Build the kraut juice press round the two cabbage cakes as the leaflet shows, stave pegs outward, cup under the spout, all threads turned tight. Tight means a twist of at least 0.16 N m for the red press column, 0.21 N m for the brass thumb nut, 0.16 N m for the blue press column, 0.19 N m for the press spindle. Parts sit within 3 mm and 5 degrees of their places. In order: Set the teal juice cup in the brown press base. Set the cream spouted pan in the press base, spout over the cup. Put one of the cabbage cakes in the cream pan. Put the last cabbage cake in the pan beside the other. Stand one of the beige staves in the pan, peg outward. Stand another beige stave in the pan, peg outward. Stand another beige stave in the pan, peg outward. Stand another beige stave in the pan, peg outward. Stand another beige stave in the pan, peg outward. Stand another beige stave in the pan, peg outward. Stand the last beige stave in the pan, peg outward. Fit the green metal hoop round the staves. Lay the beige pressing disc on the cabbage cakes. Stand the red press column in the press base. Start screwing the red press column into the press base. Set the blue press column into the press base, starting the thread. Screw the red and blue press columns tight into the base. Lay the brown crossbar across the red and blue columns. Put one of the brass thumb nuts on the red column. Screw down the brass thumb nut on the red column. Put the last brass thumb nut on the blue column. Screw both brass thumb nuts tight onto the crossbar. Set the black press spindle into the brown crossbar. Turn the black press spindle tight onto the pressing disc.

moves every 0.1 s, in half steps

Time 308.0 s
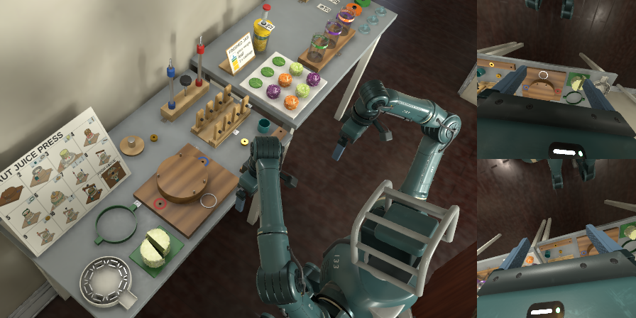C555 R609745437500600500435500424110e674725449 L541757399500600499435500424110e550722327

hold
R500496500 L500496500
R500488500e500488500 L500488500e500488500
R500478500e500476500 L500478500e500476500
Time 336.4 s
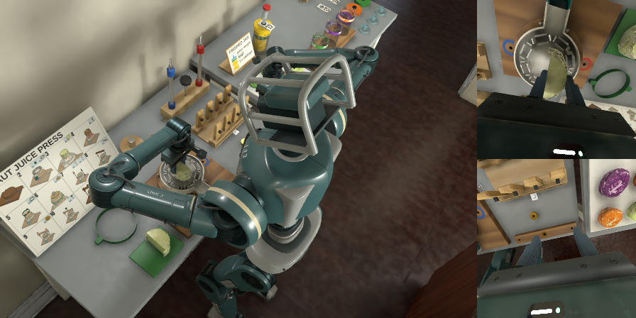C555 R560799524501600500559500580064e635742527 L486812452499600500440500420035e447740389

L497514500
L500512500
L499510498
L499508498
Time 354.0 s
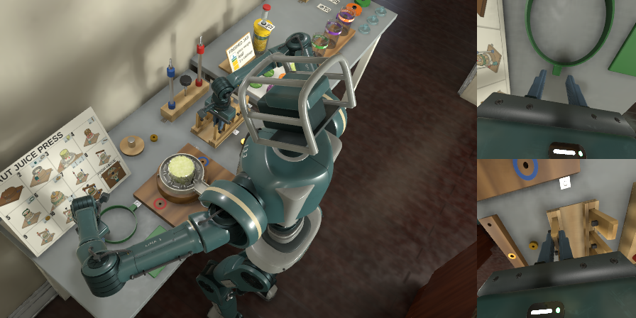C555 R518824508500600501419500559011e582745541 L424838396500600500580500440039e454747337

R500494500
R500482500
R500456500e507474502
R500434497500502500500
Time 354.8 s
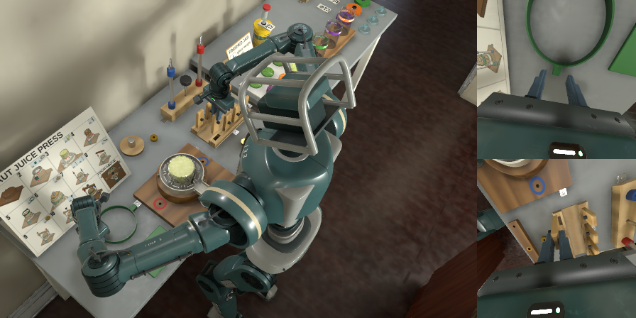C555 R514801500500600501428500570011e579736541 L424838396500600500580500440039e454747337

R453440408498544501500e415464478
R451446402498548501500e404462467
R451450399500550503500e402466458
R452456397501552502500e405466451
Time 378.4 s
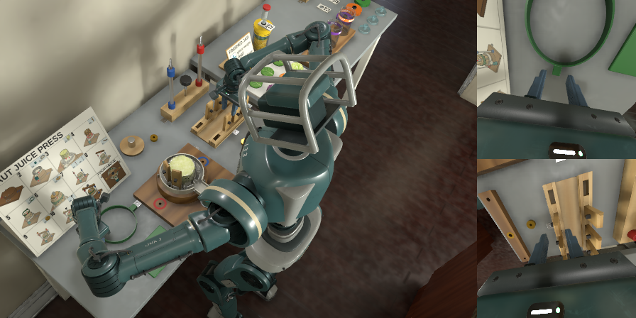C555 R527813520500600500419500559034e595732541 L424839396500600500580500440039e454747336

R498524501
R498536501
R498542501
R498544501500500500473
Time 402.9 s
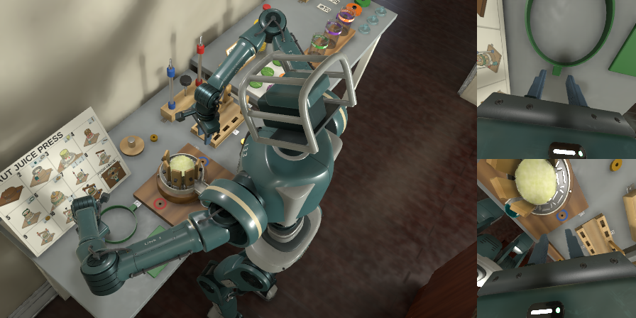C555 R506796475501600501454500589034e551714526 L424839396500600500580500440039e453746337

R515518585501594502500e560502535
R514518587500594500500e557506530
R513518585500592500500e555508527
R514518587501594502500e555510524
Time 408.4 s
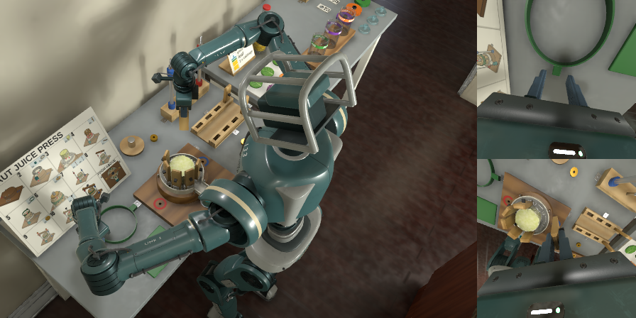C555 R487776480500600500485500599011e549716525 L424839396500600500580500440039e453746337

R464490424500422500500
R472516441500438500500
R482552466500462500500
R492578486500484500500
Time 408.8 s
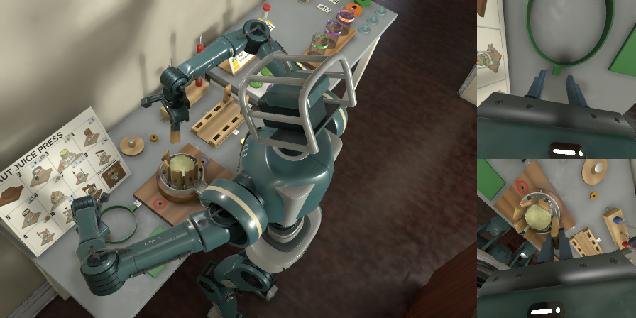C555 R482782469501600501449500586011e539719518 L424839396500600500580500440039e453746337

R498590497500496500500e488538501
R500586500
R500564500
R500540500
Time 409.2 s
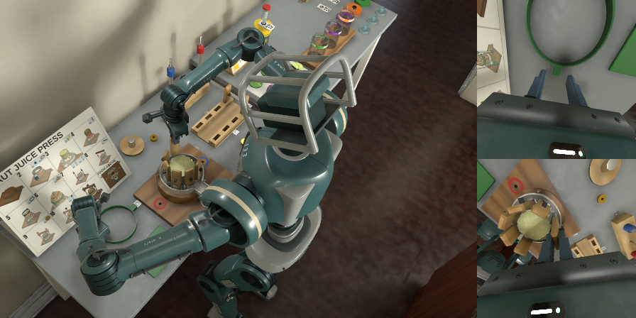C555 R481797469501600500448500585011e536727518 L424839396500600500580500440039e453746337

R500518500
R500506500
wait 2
R502500499
R500502497
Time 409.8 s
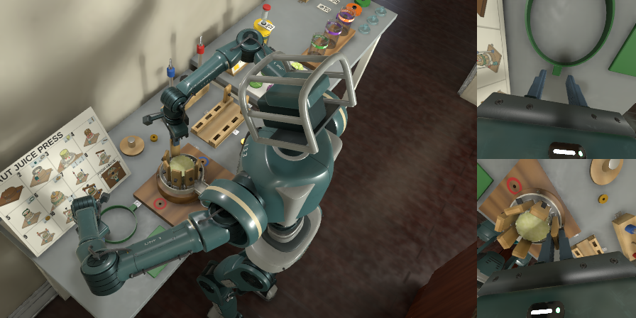C555 R481800469501600501448500586011e536728518 L424839396500600500580500440039e453746337

R500504493
R498506491
R500510493
R501514494
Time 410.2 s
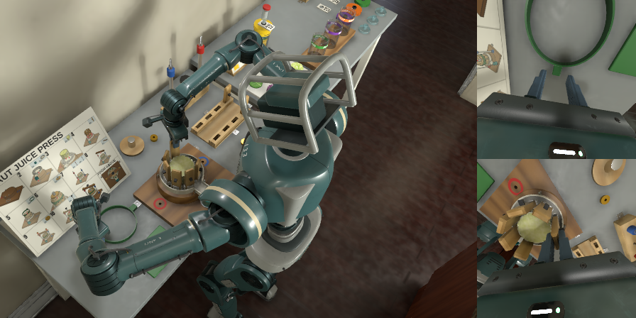C555 R481801467501600501448500586011e535729517 L424839396500600500580500440039e453746337

R500520497
R502524499
R500524500
R501522502
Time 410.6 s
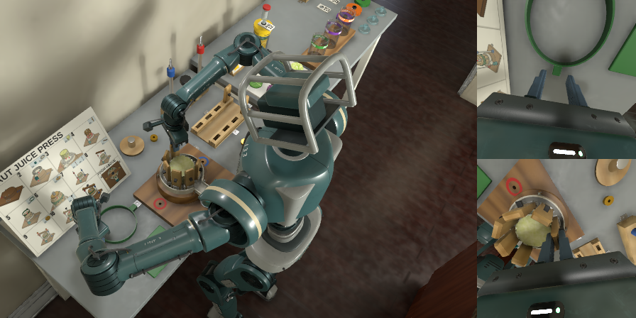C555 R481806467500600500448500585011e534731517 L424839396500600500580500440039e453746337

R501514502
R503508500
hold
R501502502
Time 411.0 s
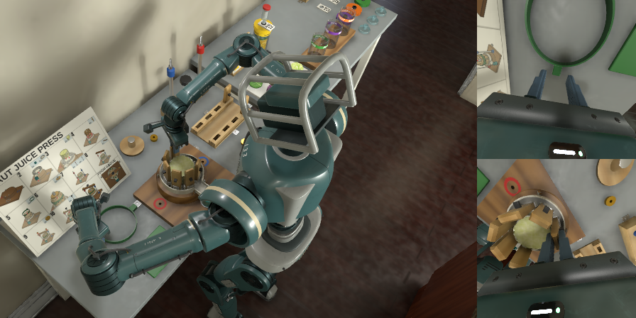C555 R482807467500600500448500586011e534732517 L424839396500600500580500440039e453746337

hold
hold
R500502500500500500515
hold
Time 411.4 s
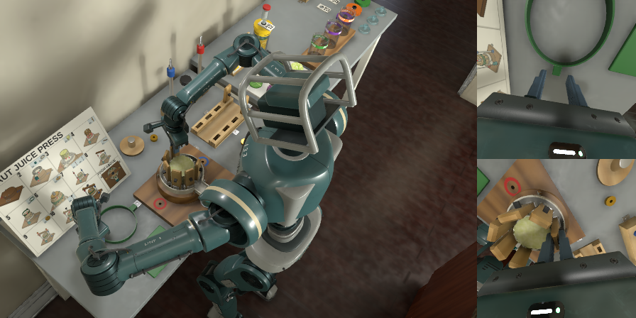C555 R481807467500600500448500585011e535733517 L424839396500600500580500440039e453746337

R500502500
hold
R500490500
R500474500
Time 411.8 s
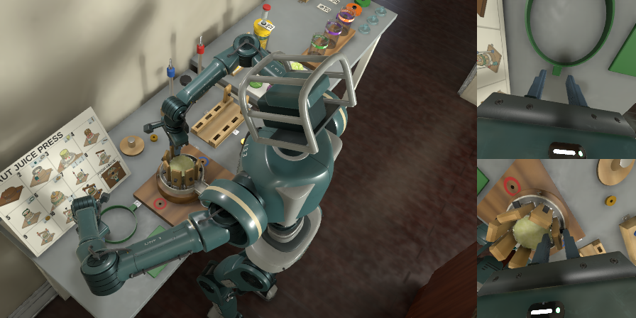C555 R482807467500600500448500585026e535732517 L424839396500600500580500440039e453746337

R508454507500498500508
R518438521500496500500
R535446544500494500500
R558470569500490500500
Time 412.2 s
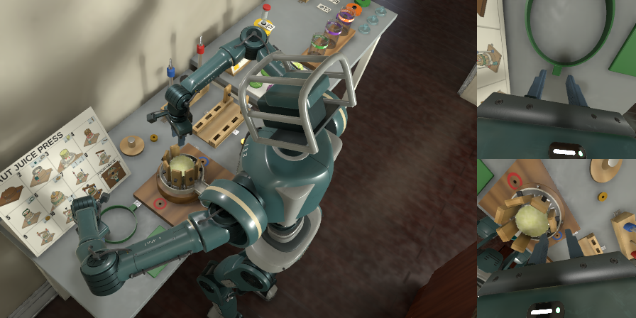C555 R485796472500600500446500584034e540727522 L424839396500600500580500440039e453746337

R572496588500488497500e588492562
R578514596500486497500e599500561
R579522598500486500500e607508555
R581524597500486500500
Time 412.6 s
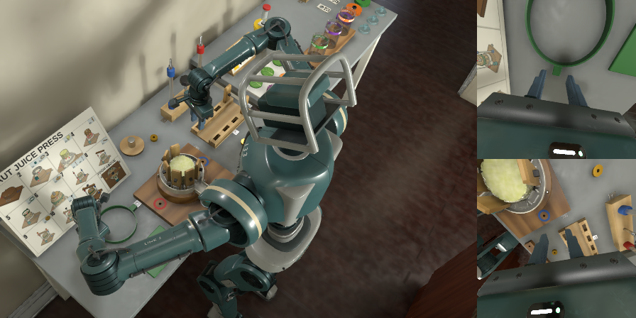C555 R501798491500600500438500578034e561727535 L424839396500600500580500440039e453746337

R581524597500486497500
R581526597500486497500
R582526599502486499500
R582524599502486499500
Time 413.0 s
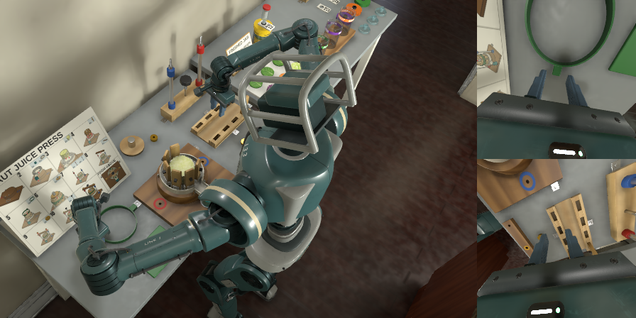C555 R518803512500600500430500572034e586731541 L424839396500600500580500440039e453746337

R581524597500486497500e606514499
R581526597499486498500 Le500502500
R579526594500486500500
R575526589502486499500
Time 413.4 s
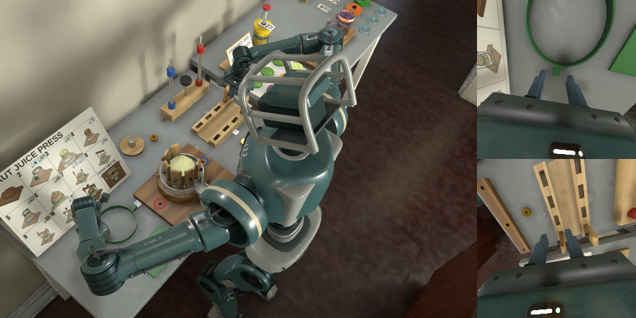C555 R535808532500600500423500564034e608736539 L424839396500600500580500440039e453746337

R560522572502488499500
R539520546
R519514523500496500500
hold
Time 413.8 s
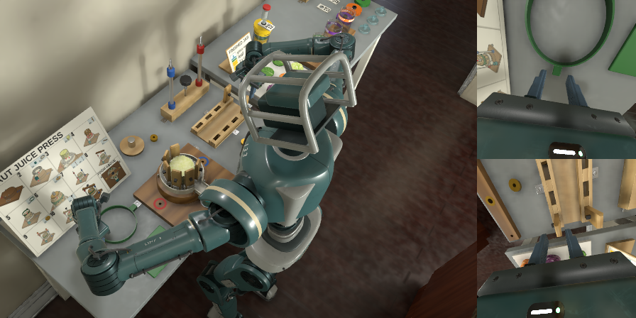C555 R544812544500600500419500559034e617738537 L424838396500600500580500440039e453746337

R501500502
hold
hold
hold
hold
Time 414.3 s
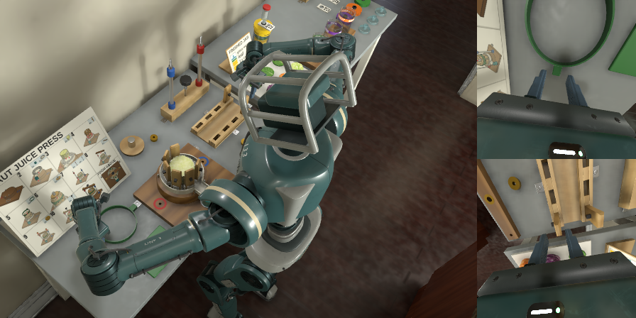C555 R544813544500600500419500559034e617738537 L424839396500600500580500440039e453746337

R498504501
R497510502
R497524502e487496502
R497536502
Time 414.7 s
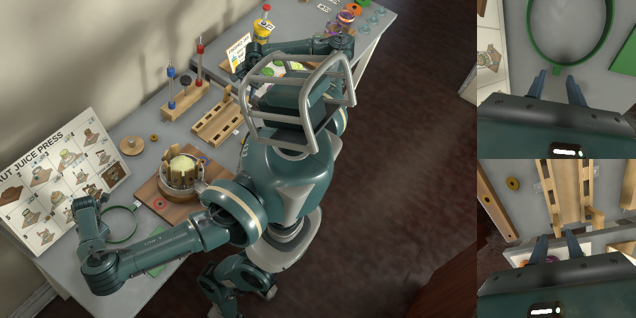C555 R544815544500600500419500559034e616738537 L424838396500600500580500440039e453746337

R498542501
R500544500500500500473
R500532500
R500518500
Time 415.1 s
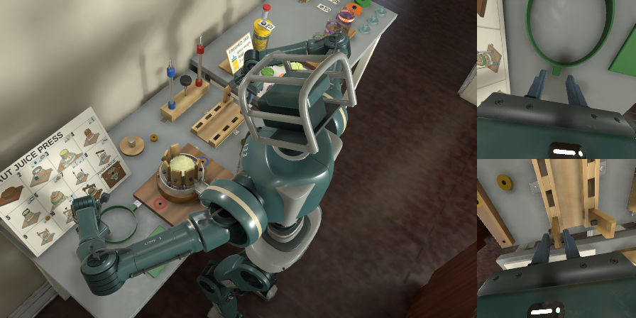C555 R543823544500600500419500559022e613739538 L424839396500600500580500440039e453746337

hold
hold
hold
hold
R500492500
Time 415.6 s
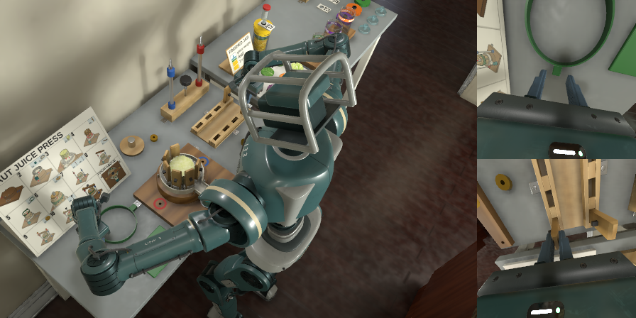C555 R544824544500600500419500559011e613739538 L424839396500600500580500440039e453746337

R500480500
R500452500
R498430497
R491416484500494500500
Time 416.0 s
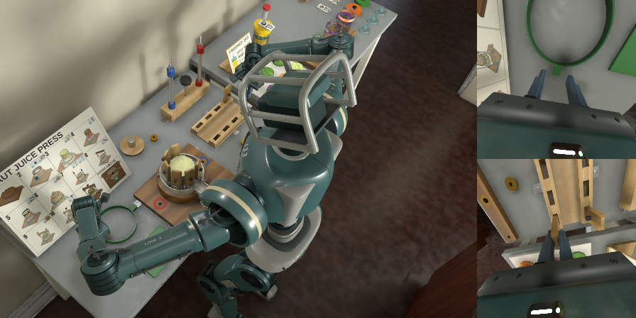C555 R543815544500600500419499559011e616738537 L424839396500600500580500440039e453746337

R481412464499484498500
R467424438499474498500
R453440413500464500500e454472511
R446452399500458500500e436468514
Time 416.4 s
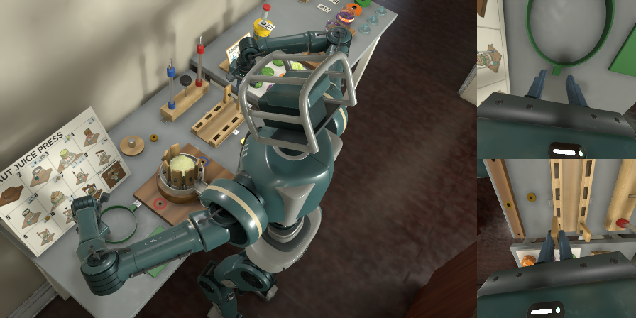C555 R537799532500600500410500544011e612734538 L424838396500600500580500440039e453746337

R445456394500456500500e425466513
R445456391500454500500e418466510
R444456393500454500500e406464504
R444456393498456501500e398464496
